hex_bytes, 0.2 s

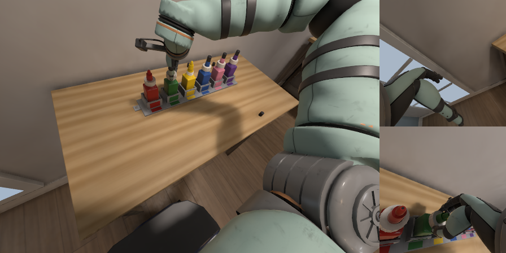R -13 286 404, -1 100 0, 7 0 100, 28, tips 11 18 104, 19 60 105, 4 58 105. L -487 122 -44, 0 100 0, 77 0 -64, 81, tips 13 10 103, 18 -89 104, 3 -90 105. Base. Camera 406, 14 83 55, 99 -17 0

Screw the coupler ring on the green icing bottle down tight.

8048087FB8007F3D38D61800800800800800800800800800800800800800800800000800800800800800800800800800800800800
